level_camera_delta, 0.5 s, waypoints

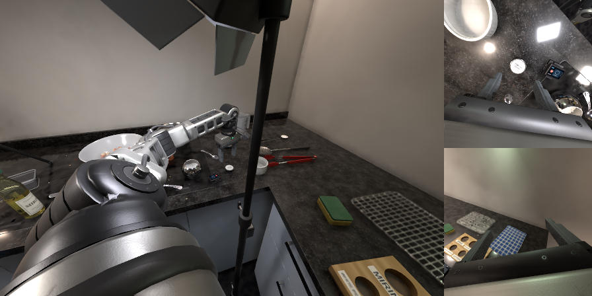R 368 -18 -296, 84 29 45, 53 -42 -74, 110. L 26 398 564, -1 100 1, -77 0 -64, 66. Base. Head 55 32. Camera 474, 0 53 85, 100 0 0

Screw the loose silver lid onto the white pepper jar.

R500500500 L507501493498501499500 B500500500
